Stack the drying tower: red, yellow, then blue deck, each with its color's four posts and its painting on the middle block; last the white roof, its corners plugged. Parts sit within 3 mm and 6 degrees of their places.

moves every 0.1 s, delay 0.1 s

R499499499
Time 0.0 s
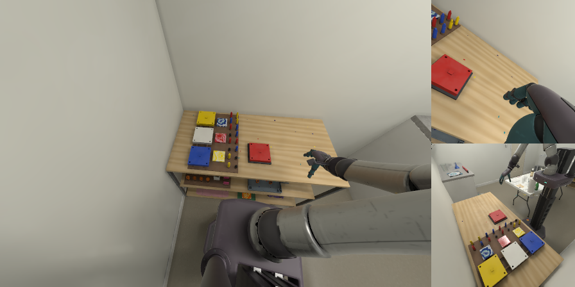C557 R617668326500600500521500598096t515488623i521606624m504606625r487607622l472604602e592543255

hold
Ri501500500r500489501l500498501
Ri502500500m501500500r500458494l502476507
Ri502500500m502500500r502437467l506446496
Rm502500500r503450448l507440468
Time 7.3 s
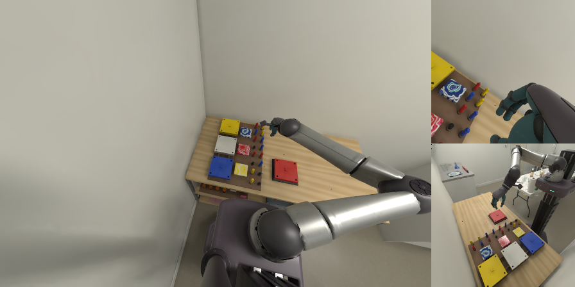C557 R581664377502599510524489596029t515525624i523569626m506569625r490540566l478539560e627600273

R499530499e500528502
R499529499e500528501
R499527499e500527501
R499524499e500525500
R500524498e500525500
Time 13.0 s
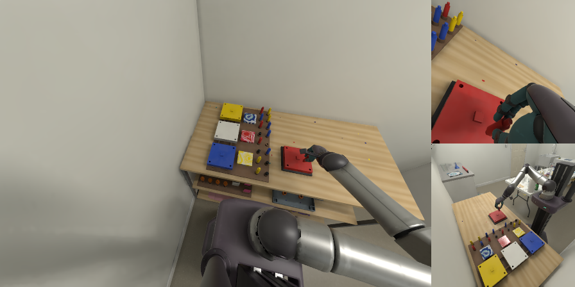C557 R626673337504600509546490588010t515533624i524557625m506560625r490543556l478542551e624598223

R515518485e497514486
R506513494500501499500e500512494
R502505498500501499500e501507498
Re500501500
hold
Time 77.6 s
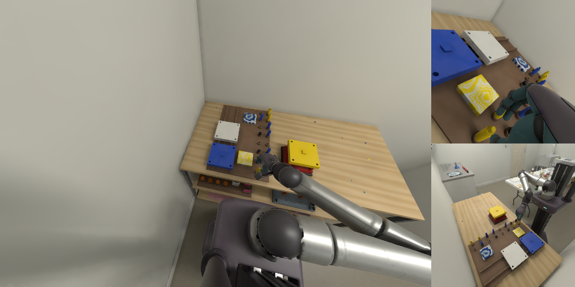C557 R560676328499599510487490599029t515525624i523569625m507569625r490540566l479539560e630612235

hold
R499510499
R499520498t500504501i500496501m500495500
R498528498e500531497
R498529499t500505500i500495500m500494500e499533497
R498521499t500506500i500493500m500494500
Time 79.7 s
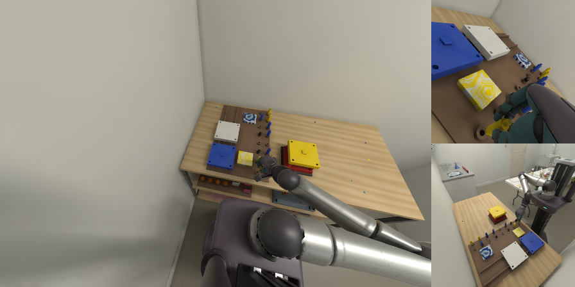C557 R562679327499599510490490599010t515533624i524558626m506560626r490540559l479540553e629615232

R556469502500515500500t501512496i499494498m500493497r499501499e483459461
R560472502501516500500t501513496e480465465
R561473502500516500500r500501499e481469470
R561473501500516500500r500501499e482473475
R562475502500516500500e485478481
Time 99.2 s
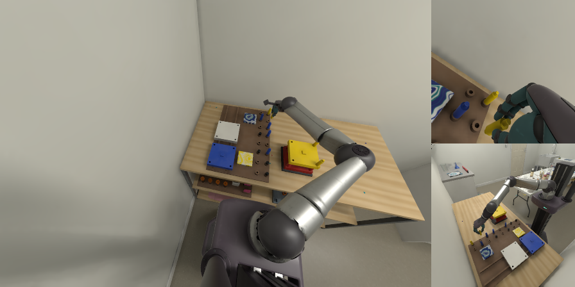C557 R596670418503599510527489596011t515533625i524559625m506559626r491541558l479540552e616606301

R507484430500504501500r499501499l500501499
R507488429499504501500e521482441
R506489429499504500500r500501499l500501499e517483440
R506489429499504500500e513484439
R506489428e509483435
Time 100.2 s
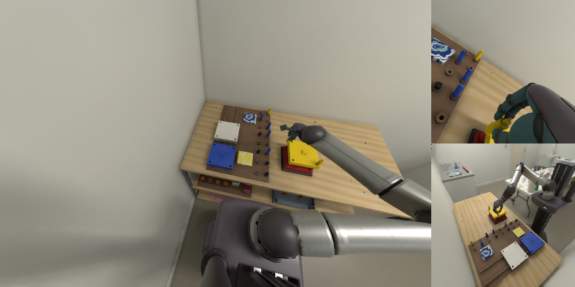C557 R602658360504599510537489592010t515534624i524559625m506559626r490542556l478542551e628591249

R504500439e485497435
R503511456
R501516475500501500500t500512496r500501500
R500513489
hold
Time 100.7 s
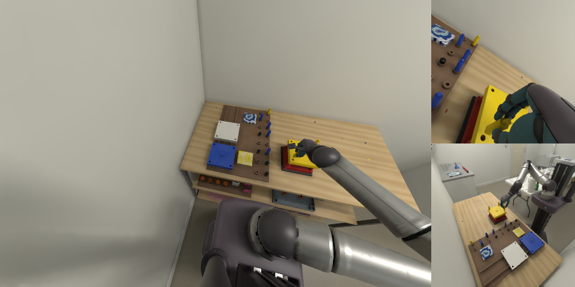C557 R604660337504599510541489591010t515534624i524559625m506559626r490542556l478542551e623591225

hold
hold
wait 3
R500500501
hold
hold
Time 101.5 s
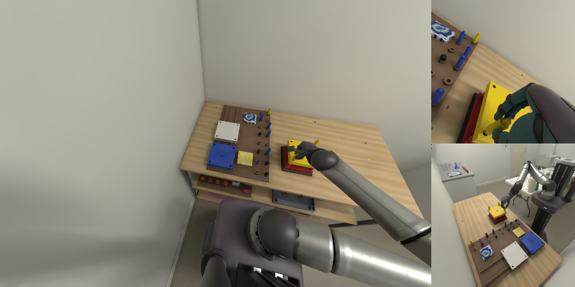C557 R604661336504599510541489591010t515534624i524559625m506559626r490543556l478542551e623591225

hold
hold
R500500499499500499500
R500501499
R500503499
R499504499
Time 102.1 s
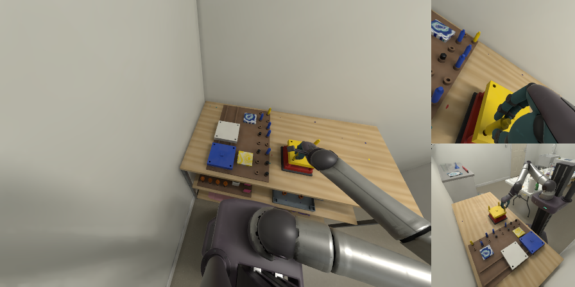C557 R605662337505599509541490591010t515534624i524559625m506559626r490543556l478542551e623591225

R499505499
R499507499
R500508499
R500508500
R500506500t499512497
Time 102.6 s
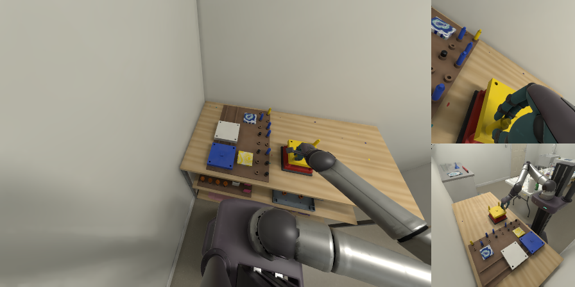C557 R605665336505599509541490591010t515534624i524559625m506559626r490543556l478542551e624593226

hold
hold
hold
Rt500509497i500496499m500495498
Rt500503499i500499499m500498499
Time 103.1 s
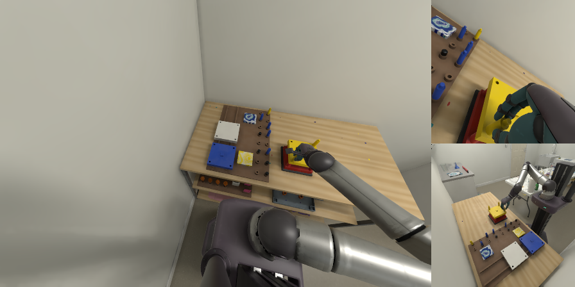C557 R605666336505599509541490591010t515534625i524559625m506559626r490543556l478542551e624594226

Rt500499500i500501500m500501500
Rt500497500i499503500m500503500
Rt500495500i500505500m500505500
Rt500491500i500510500m500510499r500499502l500498504
Rt500493500m500507499r500498506l500499503
Rt500497499i500504500r500499504l501498506
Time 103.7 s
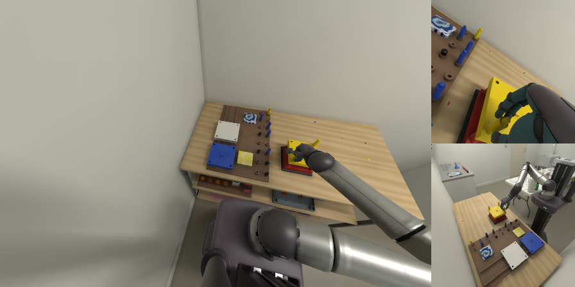C557 R605666336505599509541490591022t515528625i524565625m506565626r490542557l478541552e624594226

Rl500499503
Rr500500502l500500503
R499498500l500500502
R499496500r500500502
R499491499t500500501r500500502
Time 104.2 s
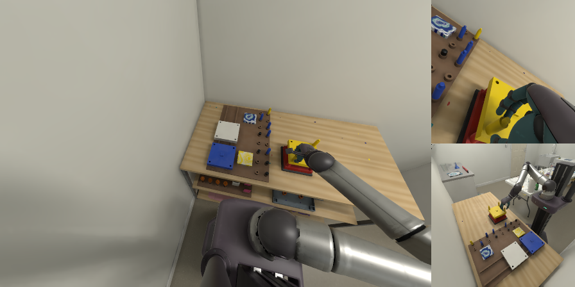C557 R605666336505599509541490591029t515525624i524569625m506569625r490541563l478540558e624594226

R499482499r500500502l501500501e495488497
R499474503r500500502e494483499
R498472519500499500500e499483517
R498477538500498500500r500499501l500499501e505487539
R497488556500497500500r500499501e512496557
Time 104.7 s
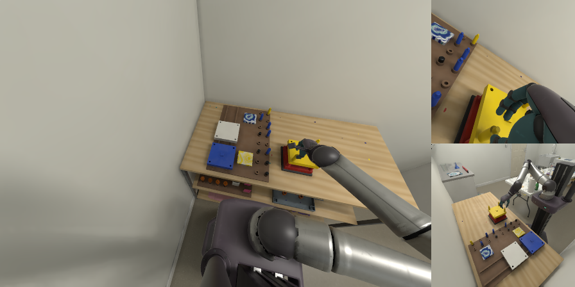C557 R605657340505599509541490591029t515525625i524569625m506569625r490541565l479540559e623589227

R496500565500497500500e514506566
R496508568500497500500e511513571
R496513569500497500500e507516571
R496514569501497500500e503518567
R496515568501497500500e498519566
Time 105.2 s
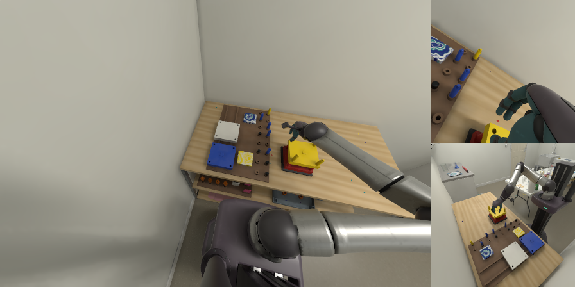C557 R604658367504600508536491593029t515525625i524569625m506569625r490540566l479539560e627590253

R496515568501497500500e494520564
R496515568501497500500e490521562
R496514568501497499500e486522561
R496515568501497499500e482523560
R496514568501497500500e478523558
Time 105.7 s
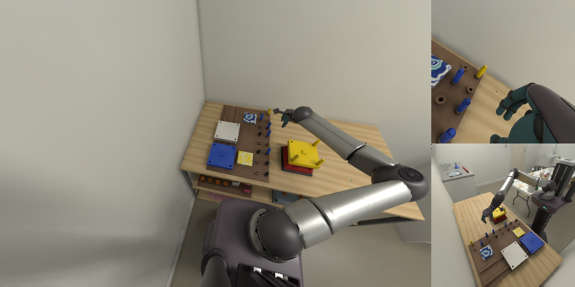C557 R602665396503600509532491594029t515525625i524569625m506569625r490540566l479539560e625598280

R497515568501497500500e473523558
R497515568501497500500e469527556
R497515568501497499500
R497514567502497500500
R497513563
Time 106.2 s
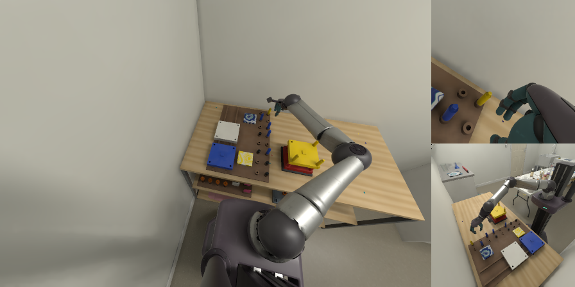C557 R601672425503600509528491596029t515525625i524569625m506569625r490540566l479539560e613609304

R498512552501498500500
R499510539501498499500
R500507522
hold
hold
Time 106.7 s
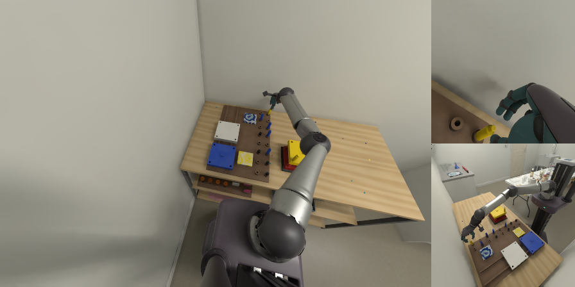C557 R600676443502600509525490596029t515525625i524569625m506569625r490540566l479539560e596618322

R501499500
hold
hold
hold
R499509497
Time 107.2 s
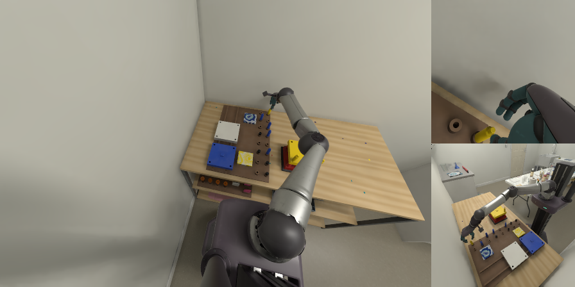C557 R600676444503599510525490596029t515525625i524569625m506569625r490540566l479539560e594618323

R498519496t500506500i500496500m500495500
R498528496
R498528498t500506500i500496500m500495500
R499521498t500505500i500496500m500495500
Rt500505500i500496500m500495500
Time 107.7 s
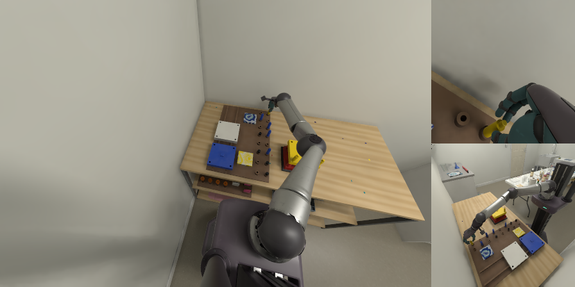C557 R599685443503599510525490596018t515531625i524565625m506564625r490540566l479539560e594622323

Rt500505500i500495500m500495500
Rt500500499i500495500m501500500
Ri500495500
Rt500505499i499500500m500497499
Rt501510498i499499499m499495498r500500499l500501499
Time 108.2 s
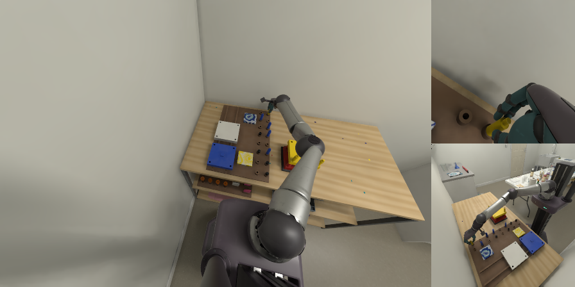C557 R600687443503599510525490596013t515532624i524559626m507562626r490540566l479539560e594623323

Rt501512497i499499499m499495498r500500497l501500497
Rt501510497i500497499l501500497
Rr500500497l501500497
Ri499496499m500494498r500500497l501500497
Rr500500497
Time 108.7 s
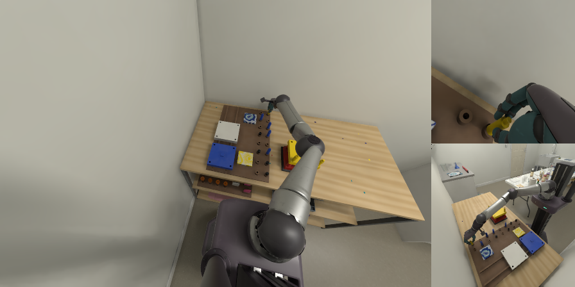C557 R600687443503599510525490596010t515535624i524560625m506561625r490540562l479539556e594623323

Rr500500497l500500498
R500498498
Rr500501498l500501498
hold
hold
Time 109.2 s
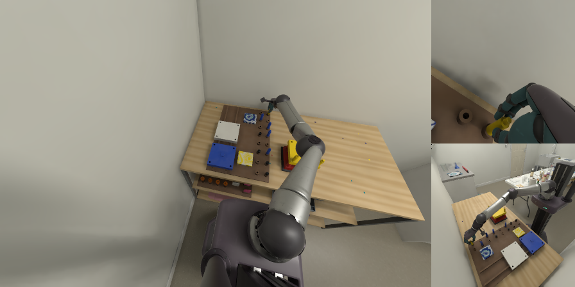C557 R600687443503599510525490596011t515535624i523560625m506561626r491540558l479540553e594623323

R500487499t500509498r499501499l500501499
R500476496
R502465483500501500500
R505462466500502500500m500495498r500501499l500501499
R508467449500503500500t500510497m500494498e548472456
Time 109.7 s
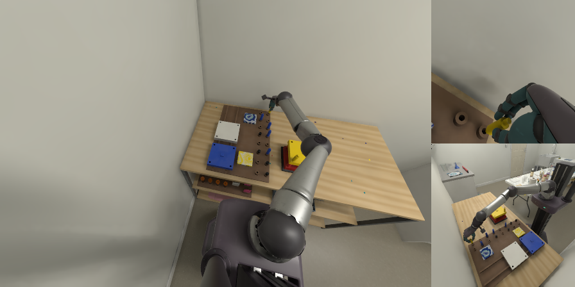C557 R600679440503599510525490596011t515535625i523560625m506561626r490541557l479541552e597619321

R509474439t500511496i500495498r500501499e548473450
R509479434500503501500t500512496m500493497r500501499e544474446
R510481433i499495498e538474445
R510481432499503500500e533475442
R510481432499503500500e528477442
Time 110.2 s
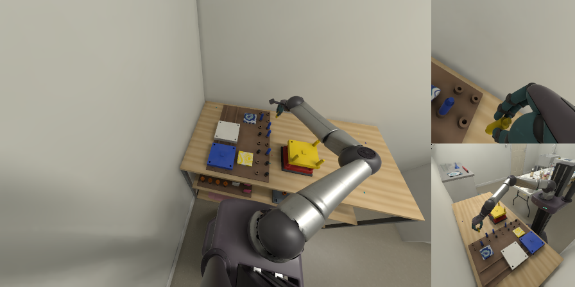C557 R604669416503599511529489595010t515535625i524559625m506561626r490543556l478542551e616607300

R509481433499503500500e523477442
R509481433499503501500e519478441
R509481433499503501500e515479440
R509481433500503500500e511479438
R509483433500503500500e507481437
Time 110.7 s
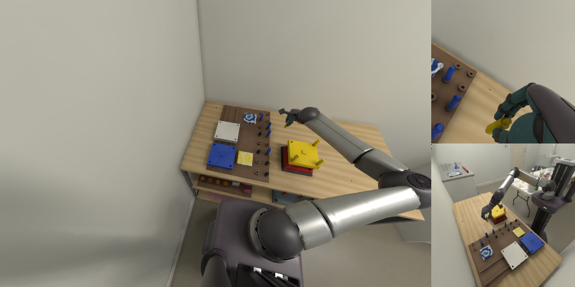C557 R608661388504599510534489594010t515535625i524559625m506561626r490543556l478542551e626597275

R508487436499503500500e503483440
R506499451e502493454
R504510467
R502513484
hold
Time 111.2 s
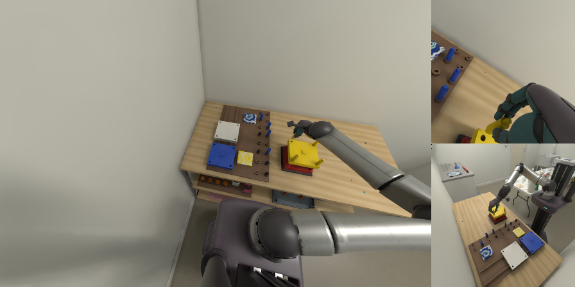C557 R611660367504599510537490592010t515535625i524559625m506561626r490543556l478542551e628592254

hold
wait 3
R498500498
R498502498
R498504498
R498504499
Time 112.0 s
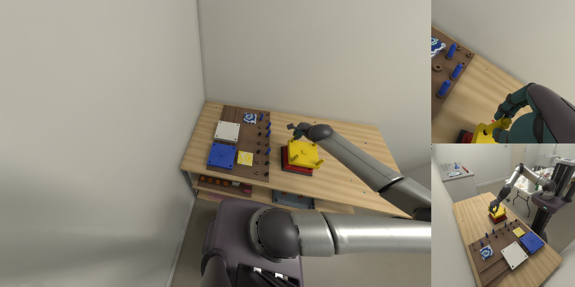C557 R611662366504600509537490592010t515535625i524559625m506561626r490543556l478542551e628593252

R498505499
R499506499
R499507499
R499508499
hold
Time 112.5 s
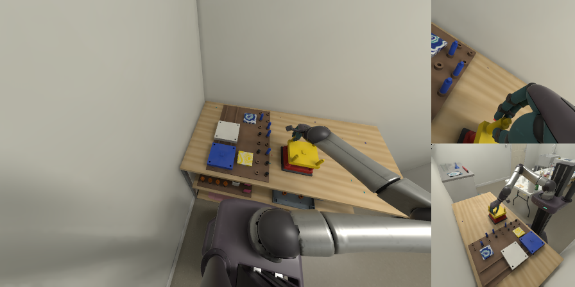C557 R611665366504600509537490593010t515535625i524559625m506561626r490543556l478542551e629594253

hold
hold
R500500499
hold
Rt500506498i500498499m500496498
Rt500499500i500499500m500499500
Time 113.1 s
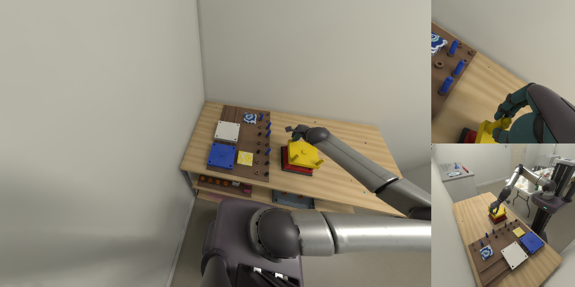C557 R611666366504600509537490593010t515535625i524560625m506561626r490543556l478542551e629595253

Rt500498500i500502500m500502500
R499499499t500496500i500504500m500504500
Rt500490500i500510500m500509500r500499502l500499501
Ri500510500m500508500r500497503l501497503
Rt500495500i500504501m500503500r500498506l500498505
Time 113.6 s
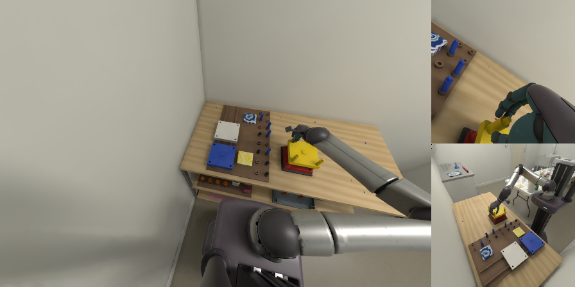C557 R611666366504600509537490593025t515528625i524567625m507568626r490542557l478541552e629595253

Rr500499504l500499503
R499498499i500498500l500500502
R499495499r500500502l501500502
R499488499t500490500i500510500m500510500e499496498
R499481499t500478500i500523500m500522500r500500502e497491499
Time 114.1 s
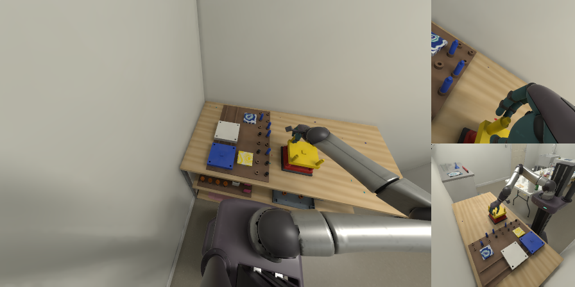C557 R611665366504600509537490593030t515524625i524569625m506569626r490540563l479539557e629595253

R491475498t501472500i500532500m500528501r500500502l500500502e496485498
R478472494499499500500t500478499i500523499m500524499r500500502e494480500
R461477491498498500500t500486499r500500502l500500502e494481504
R448488487497496500500i500503499e495486509
R441503486497496501500e497493516
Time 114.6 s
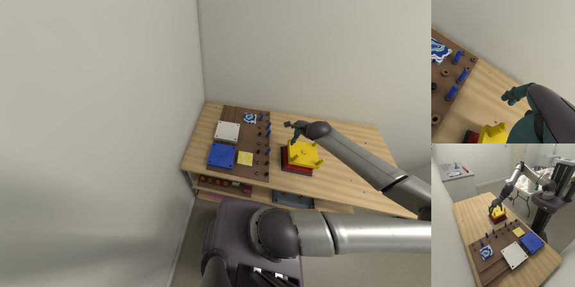C557 R603656364504600508536491593095t515492624i524602625m507603625r490540566l479539559e627589252

R440515486498496501500t500499500e499500521
R441523486498496501500e500506527
R443528486498496501500e500511532
R443530486497496501500e500514537
R444531486497496501500e498518542
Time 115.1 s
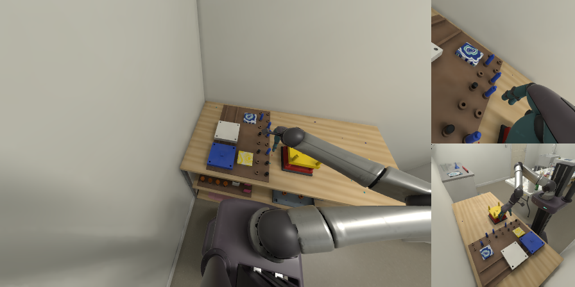C557 R579663358502600505530495595096t515491624i524603625m507604625r490540566l479539560e627589261

R444531486498496501500e496521545
R444531486498496501500e492522549
R445532487498496501500e488525552
R448533488498496501500e485528552
R459533490498497501500e486528543
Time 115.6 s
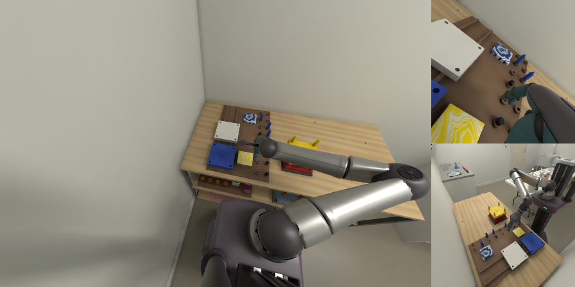C557 R555677353501600501524498597096t515491624i524603625m507604625r490540566l479539560e625597281

R473531492e490527530
R486524495
R494513497
hold
R500501499
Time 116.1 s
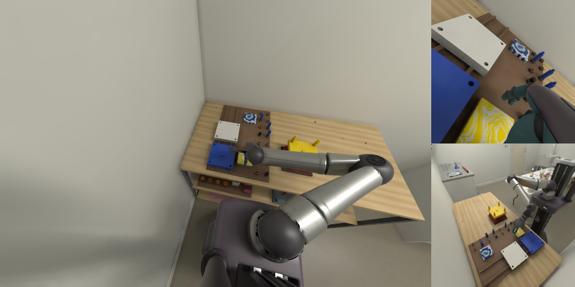C557 R546687350500600500522500597096t515491624i524603625m507604625r490540566l479539560e621607293

hold
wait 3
R500507499
R499514499
R499520499
R499519499t500505500i500493500m500494500
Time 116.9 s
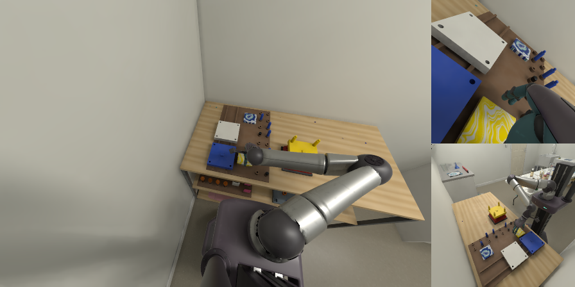C557 R546690350500600500522500597096t515491624i524603625m507604625r490540566l479539560e621608294

R500514499e501512501
R500508499t500505500i500494500m500494500
R500503499t500501500i500499500m500494500
Rt500499501m500494500
Rt500500501i500497501m500499501
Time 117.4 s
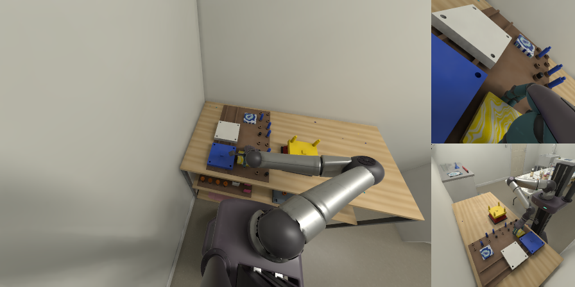C557 R546695350500600500522500597088t515493624i524597625m507597625r490540566l479539560e620613295

Rt500505501i499495501m500498501r500500498l500500498
Rr500500497
Rl501500497
Ri500497500r500500497
Rt500504501r500500497l501501498
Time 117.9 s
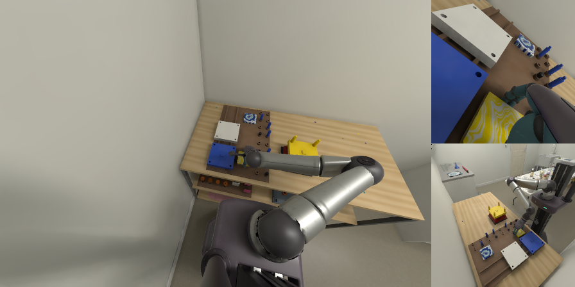C557 R546695350500600500522500597086t515494625i523595626m507595626r490540563l479539557e620613295

Ri500496500m500498500l500501498
R500498499
R500489499t500505501r499501498l500501498
R501477499
R505462499e503472488
R511452499e506464478
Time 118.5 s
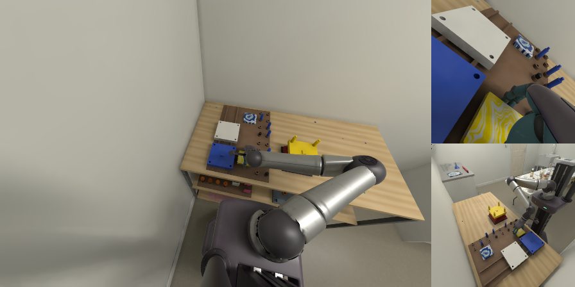C557 R546693350500600500523500597085t515494625i524594625m507595626r490541559l479541554e620610294

R526451499e512461460
R540455498e515462444
R551460497e514466434
R555463497e510468431
R555464498e505471434
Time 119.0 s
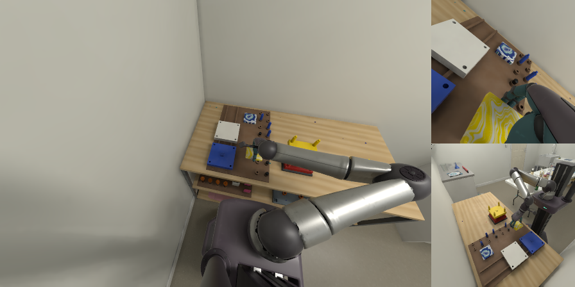C557 R557674350500600500522500597085t514494625i524594625m507595626r490541559l479541553e625595277

R555464498e500475437
R555464498e497479441
R556465497e495484446
R558472497e496492452
R561481497e497501459
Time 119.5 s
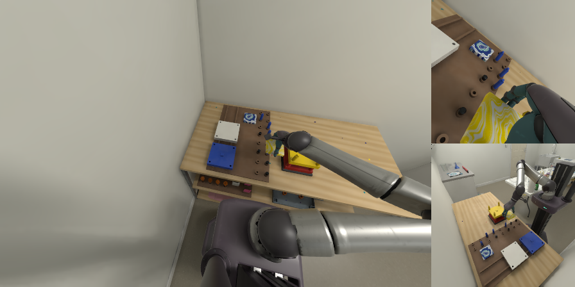C557 R581659349500600500522500597085t514494625i524594625m507595626r490541559l479541553e626584251

R564490497e499509466
R565495498e500512472
R565499497e502517476
R563503497
R551517497
